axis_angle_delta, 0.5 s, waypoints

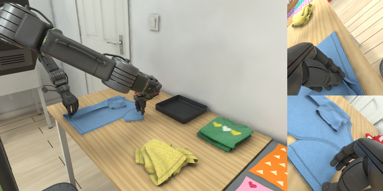R 533 -168 798, 0 0 -100, 25 97 0, 30, tips 12 18 104, 17 60 105, 3 61 105, -11 61 102, -24 63 92. L 249 51 792, 0 0 -100, -12 99 0, 0, tips 11 -39 105, 20 -42 106, 2 -39 106, -11 -38 102, -23 -40 92. Base. Camera -44 -885 1311, 58 70 -42, 77 -64 -1

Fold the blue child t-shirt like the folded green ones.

right position: 0.0 0.0 0.0; thumb: 0.0 0.0 0.0; middle: 0.0 0.0 0.0; ring: 0.0 0.0 0.0; little: 0.0 0.0 0.0
left position: -0.2 0.1 0.0; rotation: 0.08 -0.03 1.00 0.5; thumb: 0.5 -2.3 -1.1; index: -0.3 1.4 -0.6; middle: 0.2 0.6 -0.3; ring: 0.0 -0.1 0.0; little: 0.0 0.0 0.0
base: 0.0 0.0 0.0
